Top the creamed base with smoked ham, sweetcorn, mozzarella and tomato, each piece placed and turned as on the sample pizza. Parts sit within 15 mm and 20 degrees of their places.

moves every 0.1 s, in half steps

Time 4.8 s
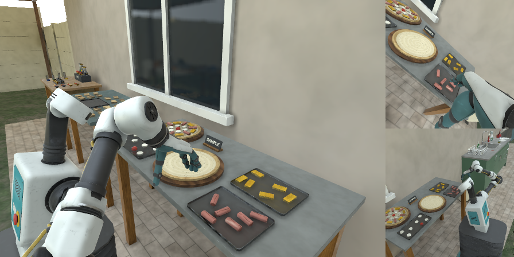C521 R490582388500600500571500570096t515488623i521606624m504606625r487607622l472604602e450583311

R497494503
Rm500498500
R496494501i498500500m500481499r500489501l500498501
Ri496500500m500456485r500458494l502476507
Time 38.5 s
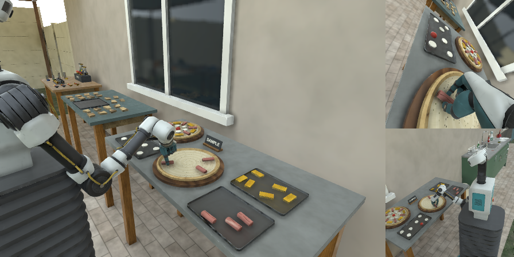C521 R472632494513599502484500599008t515529624i516560626m507544568r490541561l478540556e415612424

hold
hold
hold
Rt501504499i500497499
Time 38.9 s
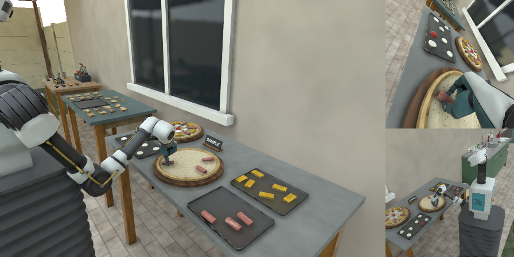C521 R473632494513599502484500599008t515529624i516560626m507544568r490541561l478540556e415611424

Rt500501500i500499500
Rt500499500i500501500
R498492500t500497500i500503500
R499476498t500495500i500505500
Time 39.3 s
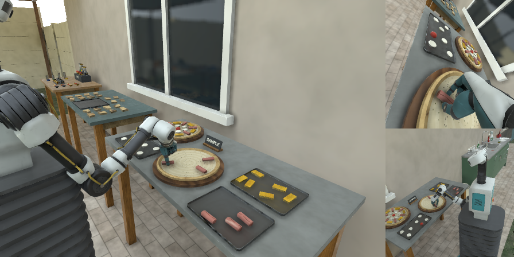C521 R473632494513599502484500599011t515527624i516562626m507544568r490541561l478540556e415611424

R504456493500502502500t500493500i500510500m500500502r500500502l500500501
R523448472499512504500t500497500i500507500r500499503l501499503
R545454447499520506500i500505500m500500502r500499503
R567468423500528510500m500500502r500500502l501499502
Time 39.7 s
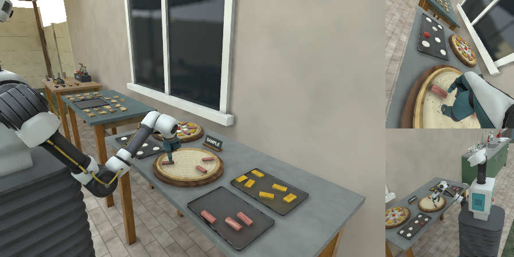C521 R478623488510599501493500600020t515523624i516571626m507544570r490540564l479539558e422610421

R576480413499532512500m499500502r500500502l500500501
R578490409499534512500t500499500m499499503l500500501
R576494411502534511500m500500502
R578496411502534511500i499500499m500500502
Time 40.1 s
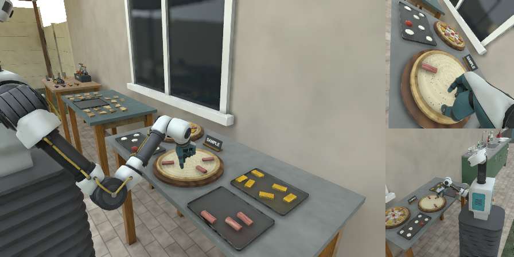C521 R494622470502600500516500599020t515522624i516571626m506544573r490540566l479539559e436607400

R576498411502534511500
R578496411504534511500
R576498409504532511500
R578496409504532509500
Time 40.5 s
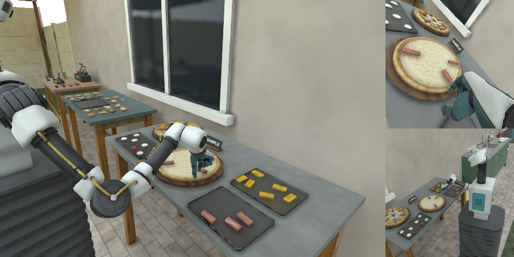C521 R509622452494600502538500593020t515522624i515571625m506544574r490540566l479539559e446597379

R578496409504534509500
R578496409506534510500
R576496409506534510500
R576498409506534508500
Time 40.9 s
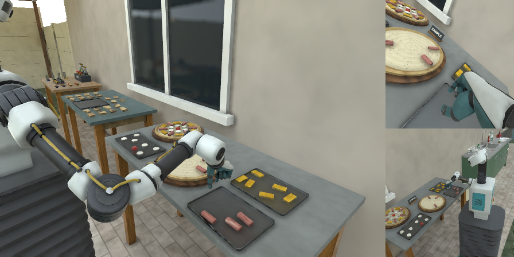C521 R525622434488599508558500581020t515522624i515571625m506544574r490540566l479539559e452584365

R576500411506534508500
R576504411506532508500
R574510412506532508500
R563518424507528506500
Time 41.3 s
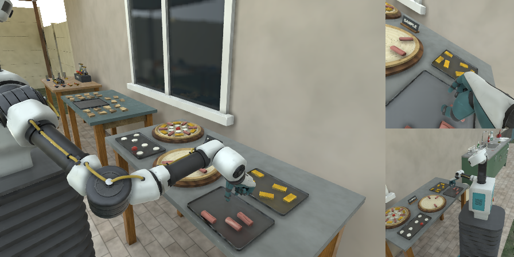C521 R540624416485598516575501566020t515522624i515571625m506544574r490540566l479539559e455577361

R551522438505524503500
R537520453503518503500
R524516467503512503500
R513508480502508500500
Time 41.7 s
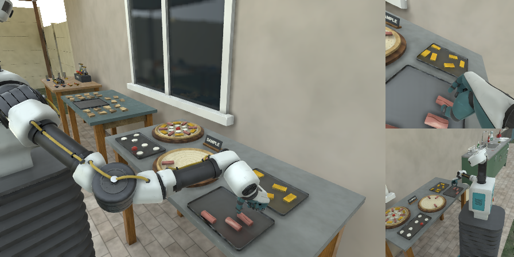C521 R547628407485596521582500557020t515522624i515571625m506544574r490540566l479539559e457576364

R506502491
R501498496
R496498499
hold
